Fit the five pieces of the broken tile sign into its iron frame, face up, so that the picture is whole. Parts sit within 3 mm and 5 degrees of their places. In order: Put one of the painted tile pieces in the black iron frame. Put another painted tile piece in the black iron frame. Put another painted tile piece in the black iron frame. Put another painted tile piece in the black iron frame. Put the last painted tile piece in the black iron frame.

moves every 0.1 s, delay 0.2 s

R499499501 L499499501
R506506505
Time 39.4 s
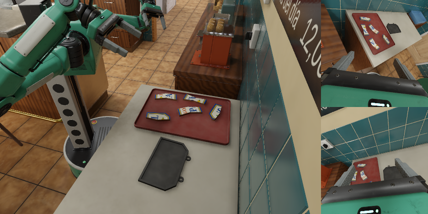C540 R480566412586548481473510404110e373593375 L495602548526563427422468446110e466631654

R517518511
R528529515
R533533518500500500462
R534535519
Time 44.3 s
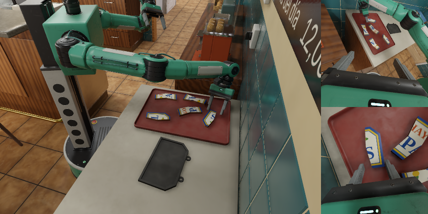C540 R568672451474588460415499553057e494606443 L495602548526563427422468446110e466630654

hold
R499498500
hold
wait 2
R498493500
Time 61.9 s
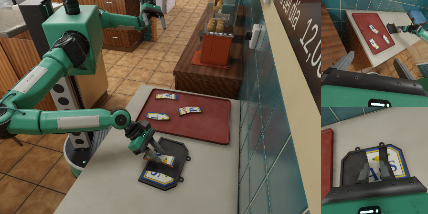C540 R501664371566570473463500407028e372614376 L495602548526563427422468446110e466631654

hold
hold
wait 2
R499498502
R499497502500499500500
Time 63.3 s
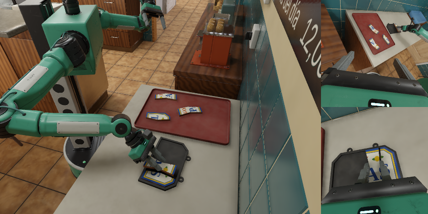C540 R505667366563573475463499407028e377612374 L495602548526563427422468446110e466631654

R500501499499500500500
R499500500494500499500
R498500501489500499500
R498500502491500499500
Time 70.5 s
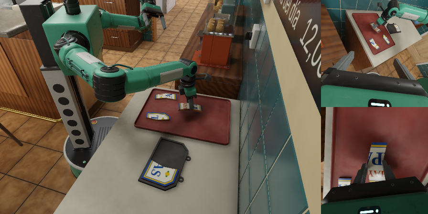C540 R538664455516599502516500401042e460592393 L495602548526563427422468446110e466630654

hold
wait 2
R499504501500500498500
R499509501500500496500
R499512500499500495500
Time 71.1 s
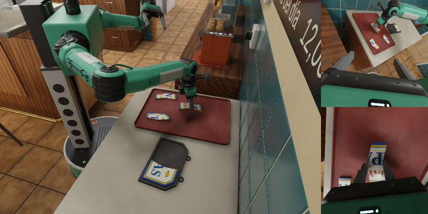C540 R539664455517599502516500401042e459592392 L495602548525563427422468446110e466630654

R498511500499500495500
R498510501499500496500
R499507501500500497500
R499504501500500498500
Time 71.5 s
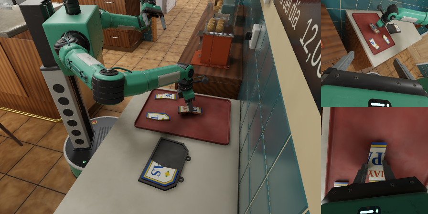C540 R538669455523597501516498401042e458594391 L495602548525563427422468446110e466630654

hold
hold
hold
R499499501500500500514
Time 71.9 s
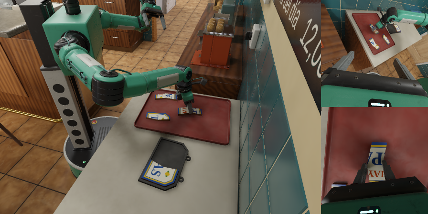C540 R539671455525597501515497401042e458595391 L495602548525563427422468446110e466630654

R499499501500500500513
hold
hold
R499499500499502502500
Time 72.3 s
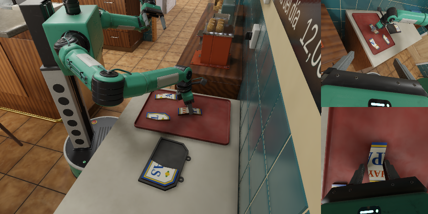C540 R539671455525597501515497401055e458595391 L495602548526563427422468446110e466630654

R499499500499505507500
R500500500500508510500
R500501500500509511500
R499501500500509511500
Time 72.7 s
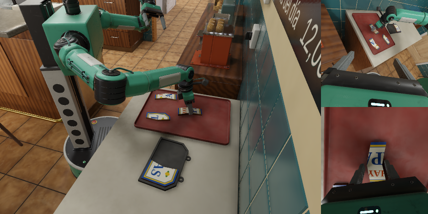C540 R539671455516599500509498400055e461595394 L495602548526563427422468446110e466630654

R499500500501509511500
R499499501501508509500
hold
hold
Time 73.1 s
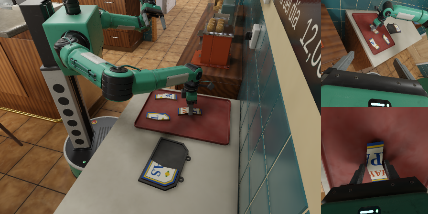C540 R539672455501600500497500400055e466595398 L495602548526563427422468446110e466630654

R499499500
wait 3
R499500500
hold
hold
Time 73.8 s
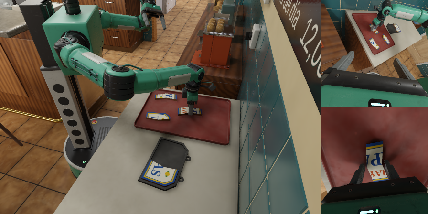C540 R539672455500600500496500400055e466595398 L495602548526563427422468446110e466630654

hold
R499499501500500500460
R499499501500500500460
R499498501500500500460
R499498500500500500490
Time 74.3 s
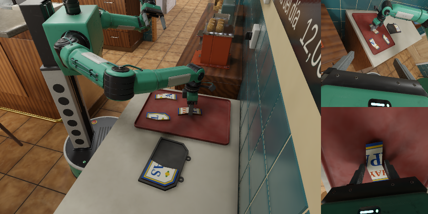C540 R539672455500600500496500400044e466595398 L495602548525563427422468446110e466630654

R499495500500500500490
R499490500500500500490e502495502
R499483500e500491501
R498478497
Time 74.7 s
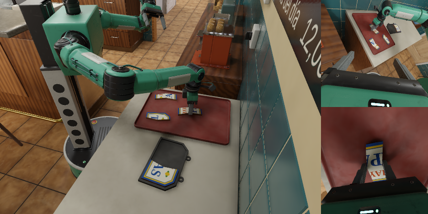C540 R539671455500600500496500400044e466594398 L495602548525563427422468446110e466630654

R497481496
R498489498
hold
hold
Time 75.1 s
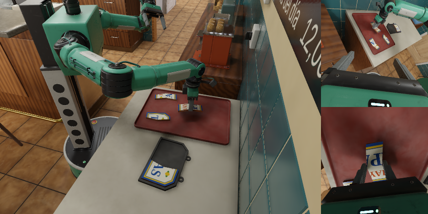C540 R538664453500600500496500400044e464591397 L495602548525563427422468446110e466630654

R494493489500486500500
R489487476500472500500
R486487468500465500500
R486492467500465500500
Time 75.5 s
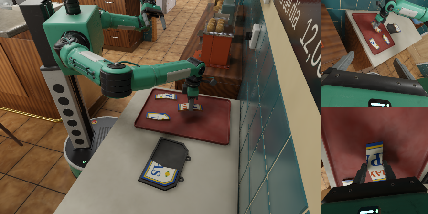C540 R537663450500600500510500400044e461591393 L495602548525563427422468446110e466630654

R486495467500465500500
R486496467500465500500e479502486
R486497466500465500500e477500486
R486498467500465500500
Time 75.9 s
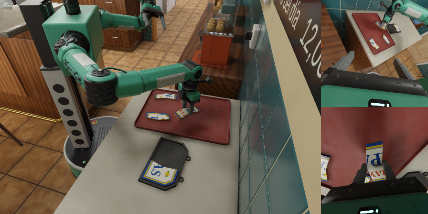C540 R531660436500600500557500418044e450593386 L495602548525563427422468446110e466630654

R486498466500465500500
R486499467500465500500
R486499466500465500500
R486500467499465500500
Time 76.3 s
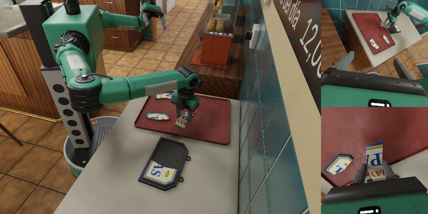C540 R526659421500600500590500456044e440595380 L495602548525563427422468446110e466630654

R486500466499464500500
R486500467500465500500
R486500467500465500500
R486501467500465500500
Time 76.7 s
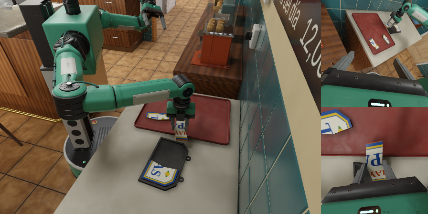C540 R521660407500600500600500506044e430597376 L495602548525563427422468446110e466630654

R486502467500465500500
R486503466500465500500
R486504467499465500500
R486505468499465500500
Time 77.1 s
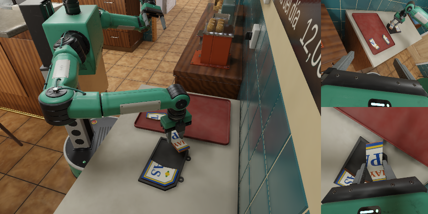C540 R515661392500600501584499554044e421600374 L495602548525563427422468446110e466630654

R487509470500465500500
R488511473500468500500
R493507484499480500500
R497501495499492500500
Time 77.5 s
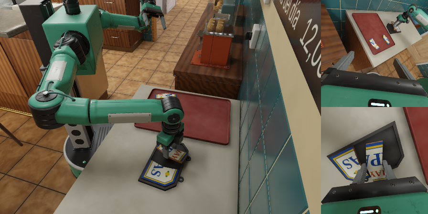C540 R510665379500600501548499588044e415601373 L495602548526563427422468446110e466631654

R499498501
hold
hold
hold
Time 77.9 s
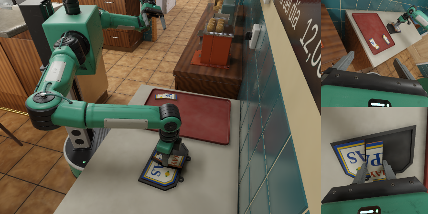C540 R509667376500600500537500593044e415601373 L495602548525563427422468446110e466631654

hold
R499497501
hold
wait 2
R494503502501499501500
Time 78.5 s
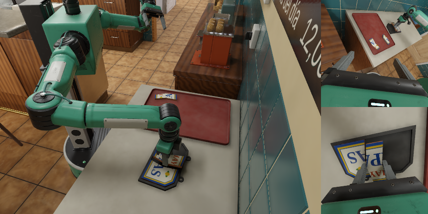C540 R509666376500600500537500593044e415601373 L495602548525563427422468446110e466631654

R490507503502499502500
R491509502502499503500
R496507501
R499504500500500501500
R500500499499500500500
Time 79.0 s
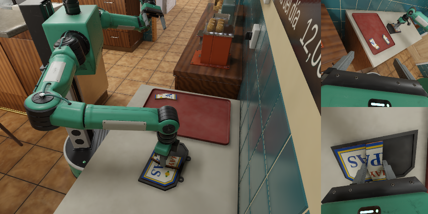C540 R506670376497600502536499593044e415602373 L495602548526563427422468446110e466630654

R499499499496500499500
R498500500492500498500
R498500500493500498500
R498499500496500499500
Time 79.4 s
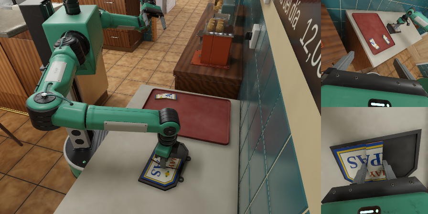C540 R507671376497600499536502593044e414602373 L495602548525563427422468446110e466631654

hold
hold
R499499501500500500514
R499499501500500500508
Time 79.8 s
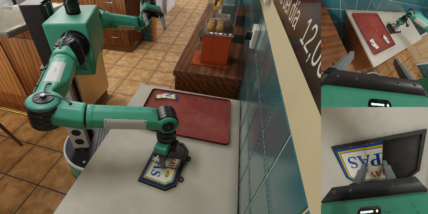C540 R506671376498600493536507593044e414602372 L495602548525563427422468446110e466631654

hold
hold
hold
hold
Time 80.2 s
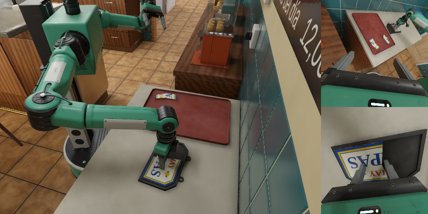C540 R506671376498600493536507593052e414602372 L495602548525563427422468446110e466630654

R499493501
R499487503
R499479515500498500500
R500474529500497500515
R500475544501496500500
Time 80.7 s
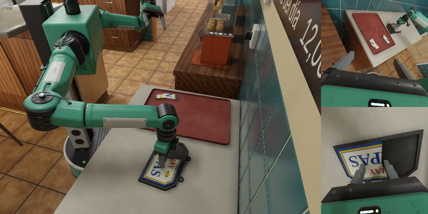C540 R506667378498600493535507593052e413602372 L495602547525563427422468446110e466631654

R500480553501495500500
R500486557501495500500e515493503 Le500501500
R500488557502496500500e518491504
R500490557502496500500
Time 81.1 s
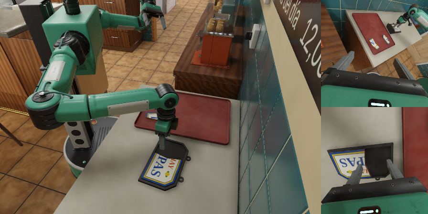C540 R506659398499600494529506596067e417600373 L495602548525563427422468446110e466631654

R498493558501495500500
R499494558501495500500
R500494559502495500500
R500495558502495500500e533488512
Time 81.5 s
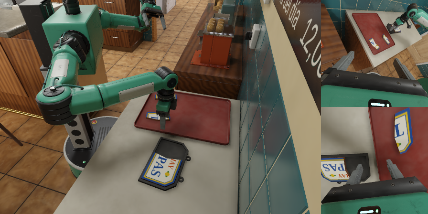C540 R506656422500600495522505597067e426597375 L495602548525563427422468446110e466630654

R499497558502495500500
R499497557501496499500
R499498559501496499500
R500500558501495500500
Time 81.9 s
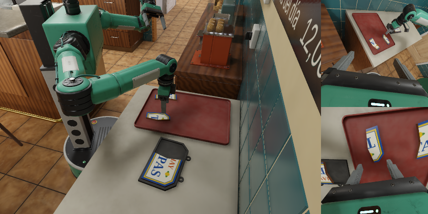C540 R507655446500600497516503599067e441593381 L495602548525563427422468446110e466630654

R500502557502495500500e541491526
R500504557502495500500
R499506556502495500500
R499512548501496500500
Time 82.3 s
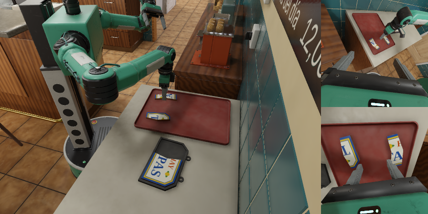C540 R507656471501600498509502600067e458590392 L495602548526563427422468446110e466630654

R499515537501497500500
R499511521
R499503507501499499500
hold
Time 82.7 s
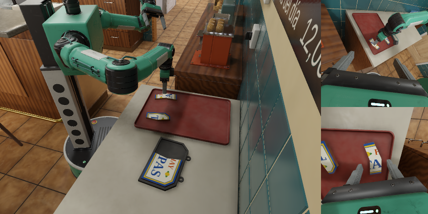C540 R507661487500600499504501600067e470591402 L495602548525563427422468446110e466630654

hold
R500499500
hold
R500504500500500500485
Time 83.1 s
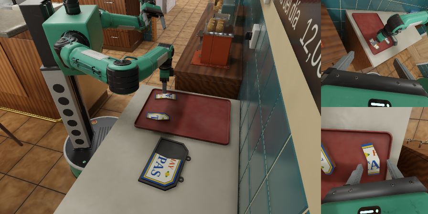C540 R507661487501600500504500600067e469591401 L495602548526563427422468446110e466630654

R501511498e503501504
R502517497500499500500e503504503
R502518498
R500517499499499500500
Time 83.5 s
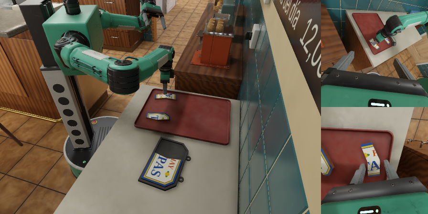C540 R508666486501600500503500600052e470592402 L495602548526563427422468446110e466630654

R499513499
R499508500
hold
hold
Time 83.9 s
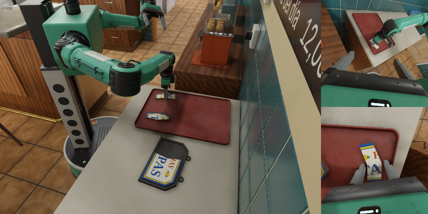C540 R508672486501600499503501600052e471594402 L495602548525563427422468446110e466630654

hold
R500500500
hold
R500500501
R499499501500500500460
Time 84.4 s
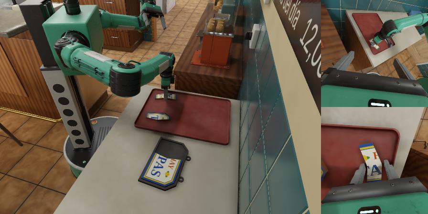C540 R509672486501600499503501600052e471595402 L495602548526563427422468446110e466630654

R499499500500500500460
R499499500500500500460
R499499500500500500490
R499498500500500500490
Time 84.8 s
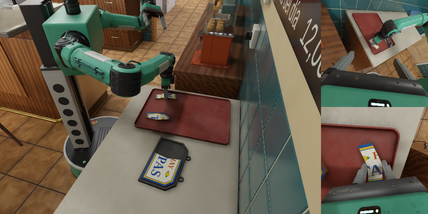C540 R509672486500600499503501600042e471595403 L495602548526563427422468446110e466630654

R499493500500500500490
R499487500
R499481498
R499479496
R499484496
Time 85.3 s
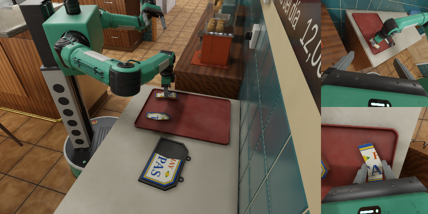C540 R508668485500600499502501600042e470593402 L495602548525563427422468446110e466630654

hold
hold
hold
hold
